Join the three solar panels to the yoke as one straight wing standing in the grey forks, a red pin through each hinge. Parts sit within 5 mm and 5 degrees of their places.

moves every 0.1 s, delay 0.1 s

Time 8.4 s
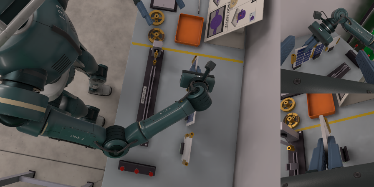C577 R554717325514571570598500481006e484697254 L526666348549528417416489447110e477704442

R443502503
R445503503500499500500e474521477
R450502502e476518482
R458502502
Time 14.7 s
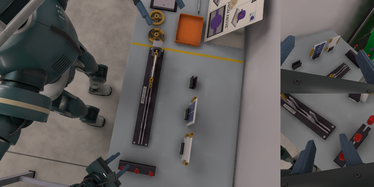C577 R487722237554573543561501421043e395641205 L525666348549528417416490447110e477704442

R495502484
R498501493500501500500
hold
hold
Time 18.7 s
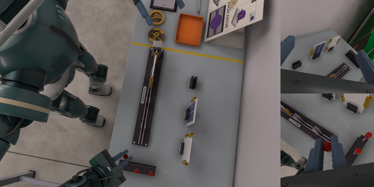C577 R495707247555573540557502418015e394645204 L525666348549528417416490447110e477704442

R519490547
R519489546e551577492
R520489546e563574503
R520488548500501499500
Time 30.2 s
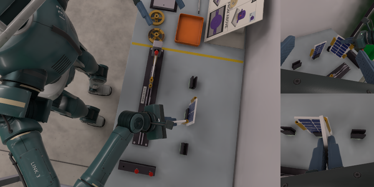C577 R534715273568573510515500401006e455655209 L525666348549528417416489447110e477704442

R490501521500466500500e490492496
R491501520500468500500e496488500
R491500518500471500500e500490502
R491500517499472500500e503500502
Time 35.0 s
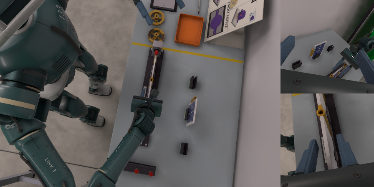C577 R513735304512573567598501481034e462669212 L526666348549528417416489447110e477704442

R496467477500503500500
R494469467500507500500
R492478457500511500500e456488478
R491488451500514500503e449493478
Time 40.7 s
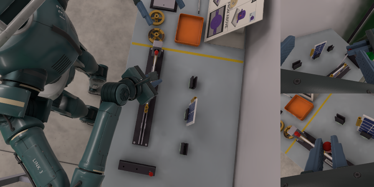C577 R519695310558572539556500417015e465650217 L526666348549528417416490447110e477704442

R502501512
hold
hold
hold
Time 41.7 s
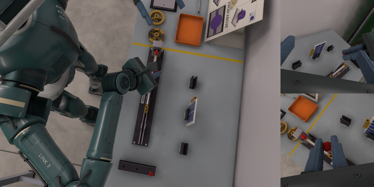C577 R519697315558571540556501417015e469651220 L525666348549528417416489447110e477704442

R498508502
R499508501
R500508501
R500507500
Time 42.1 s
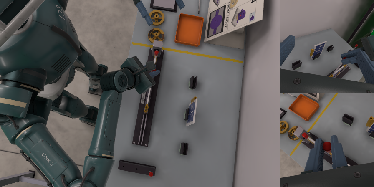C577 R518700316558571540556501417015e471653221 L526666348549528417416489447110e477704442

R500504500
hold
hold
hold
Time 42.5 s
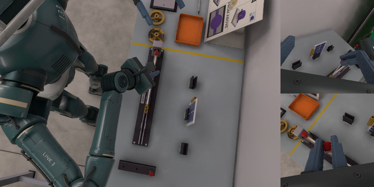C577 R518702316558571540556501417015e471654221 L526666348549528417416489447110e477704442

R500512499e501504501
R500525499e503513502
R500530500e504518502
R500529500e503518501
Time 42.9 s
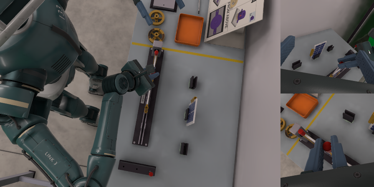C577 R518709316558571540556501417015e472657221 L526666348549528417416489447110e477704442

R500530500499500500500
R500529499
R500528499
R499526500
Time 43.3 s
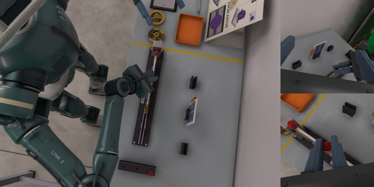C577 R517721316558571540556501417015e473665222 L526666348549528417416489447110e478704442

R499521500e501512502
R500515499
R500508499
hold
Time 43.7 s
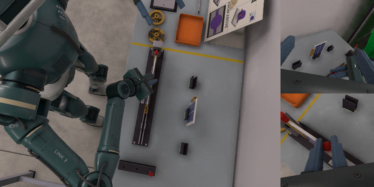C577 R517729316558571540556501417015e473672222 L525666348549528417416490447110e477704442

hold
hold
R500502499500500501524
R500501499
hold
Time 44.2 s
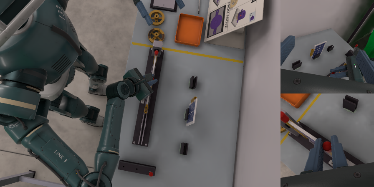C577 R517729316558571540556501417024e473672222 L525666348549528417416490447110e477704442

R499497500500500500516
R498485497500499499500
R500474492500497499500
R513477483499490500500e485469485 Le500500499
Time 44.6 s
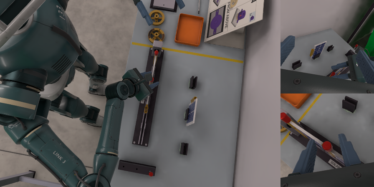C577 R517723315557571541558500418040e471668220 L526666348549528417416489447110e477704442

R526485476499484501500e482464484
R530492476500484500500e487469491
R527496480500486500500e494474498
R524498482499487500500
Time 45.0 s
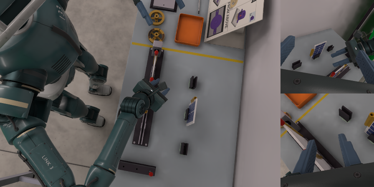C577 R527719306548571551573500431040e466657216 L526666348549528417416489447110e477704442

R524499482499488500500e499499499
R525500481500488500500e499520496
R524503481500488500500e501531497
R525504479499486500503e504534501
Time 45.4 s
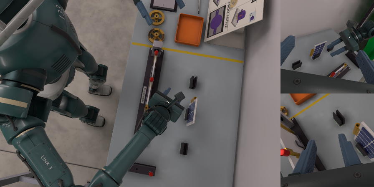C577 R537719298538572558584500445040e465656215 L525666348549528417416490447110e477704442

R531506474499483500500e509531508
R533507474500481500500
R530506476500483499500
R523506481499487499500
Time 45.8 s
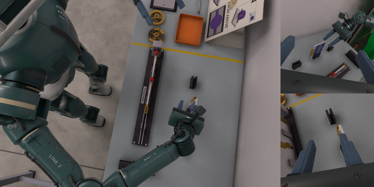C577 R550722287522572566595501468043e470669219 L526666348549528418416489447110e477704442

R518505485499490499500
R513503490500493500500
R506502495500497500500
hold
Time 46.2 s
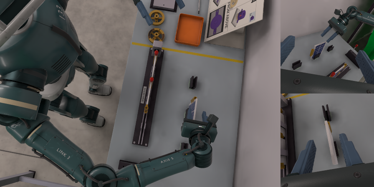C577 R557723282513572568598501481043e477674227 L526666348549528417416490447110e477704442

hold
hold
R501511505500500500492
R502522509500500500482
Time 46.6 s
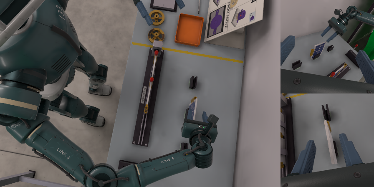C577 R557725282513572568598500481038e478674228 L525666348549528417416490447110e477704442

R502527511
R502525509499500500488
R502521507
R501517504
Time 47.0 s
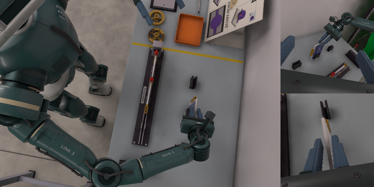C577 R558734286513573568598500481017e479679232 L526666348549528417416489447110e477704442

R500510503
hold
hold
R500500500500500500483
hold
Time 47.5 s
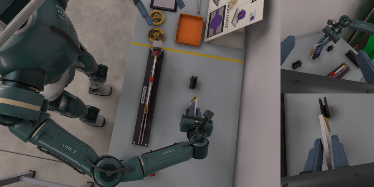C577 R558738287513573567598500481017e480681233 L525666348549528417416490447110e477704442

hold
hold
hold
hold
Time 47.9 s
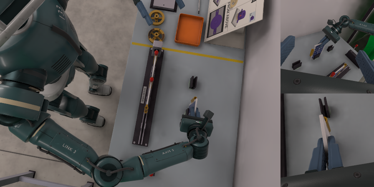C577 R558738287513573567598500481006e480681233 L525666348549528417416489447110e477704442

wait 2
R500486500
R500472500
R500463500
R496462500
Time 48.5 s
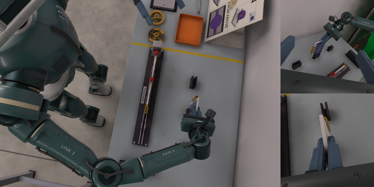C577 R558730287513573567598500481006e480678232 L526666348549528417416489447110e477704442

R482465499
R467472497e476480468
R457484488
R453494479
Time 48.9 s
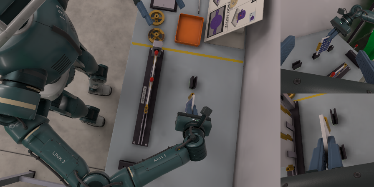C577 R546717285514573567598500481006e470669219 L525666348549528417416489447110e478705442

R453500472
R453501469
R453501469
R453502473
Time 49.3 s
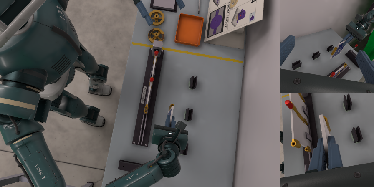C577 R526716273513573567598500481006e450668206 L526666348549528417416489447110e478705442

R456504484
R460505495
R469505502
R478504505
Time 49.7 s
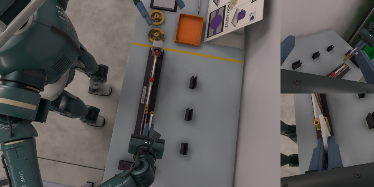C577 R511718269513572568598500481006e437668201 L525666348549528417416489447110e478705442

R488502504
hold
hold
hold
R501505498
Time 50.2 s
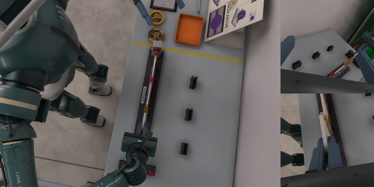C577 R506719271513572568598501481006e433668200 L526666348549528417416489447110e478705442

R501510497501500500500e501498500
R500513498e502501501
R500514499e503502501
R499521500e502507501
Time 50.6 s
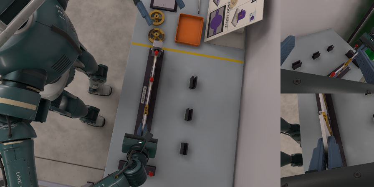C577 R506723270513572568598501481006e433669200 L526666348549528417416490447110e477704442

R500525500e505508502
R500525500
R500521500
R500517500
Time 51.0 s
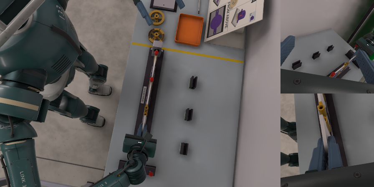C577 R506733270513572569598501481006e435672200 L526666348549528417416490447110e477704442

R500512499
R500506499
hold
hold
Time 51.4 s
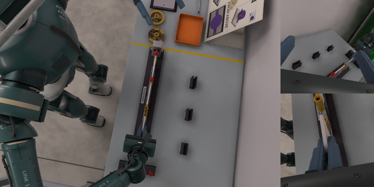C577 R506737270513572568598501481006e436673201 L525666348549528417416490447110e477704442

R500501501
R500500502
R501500505
R502500509
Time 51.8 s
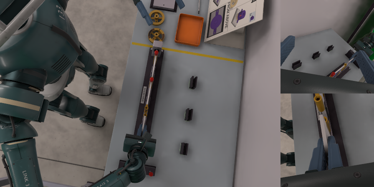C577 R506737270513572568598501481006e436673201 L525666348549528417416489447110e477704442

R502500511
R502500511
R502500510
R502500510
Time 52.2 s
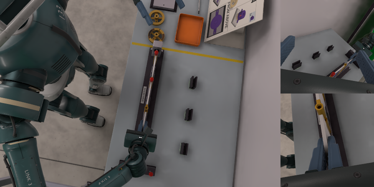C577 R507737275513572568598501481006e438673201 L525666348549528417416489447110e477704442

hold
hold
R500500501
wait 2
R501500503
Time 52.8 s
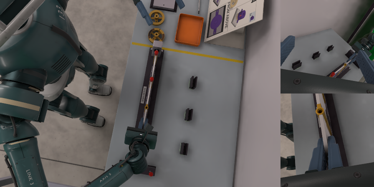C577 R508737277513572568598501481006e440673202 L525666348549528417416490447110e477704442

R501500504
R501500504
hold
hold
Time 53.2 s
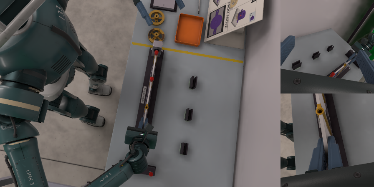C577 R508737277512572568598501481006e440673202 L525666348549528417416490447110e477704442

R500500503501500500527
R500500502
hold
R500498498500500500517
R499488494
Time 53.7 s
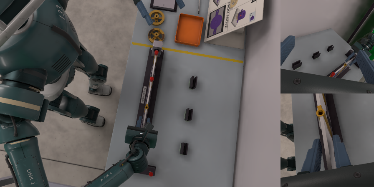C577 R508737278512572568598501481026e440674202 L526666348549528417416489447110e477704442

R499476489500501500500
R499469480500505500500
R500468470500509500500
R502475460501515499500
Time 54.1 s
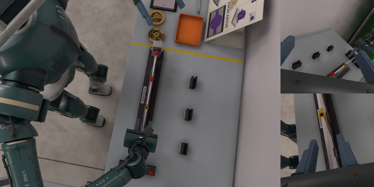C577 R507728272514572568598501478034e435671200 L526666348549528417416489447110e477704442

R504485453501521499504
R504494450501523500500
R505498449501524500504
R505502449501524499500
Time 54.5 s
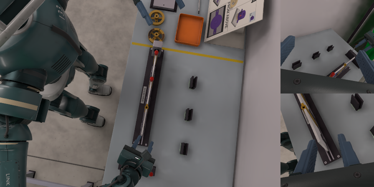C577 R509721254533571562588501452038e420667198 L525666348549528417416490447110e477704442

R504504451501523499500
R504505457501520499500
R503505464501517499504
R502505473500513499500
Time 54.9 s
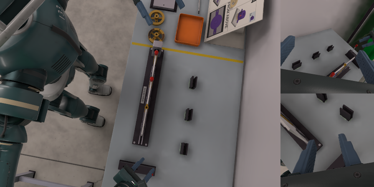C577 R511722231554569547565501424044e407666198 L525666348549528417416489447110e477704442

R501504480500509499500
R501502490500505500500
hold
hold
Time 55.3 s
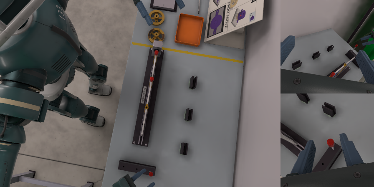C577 R511724224560569541556501417045e406665199 L525666348549528417416489447110e477704442

R500500500
R501501500500500500493
R504510502501500500500
R508519505501500500492
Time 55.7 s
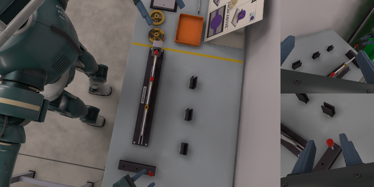C577 R511724224560569541556501417038e406665199 L525666348549528417416490447110e477704442

R509523506501499500500
R508522505501500500495
R505518504
R504514503
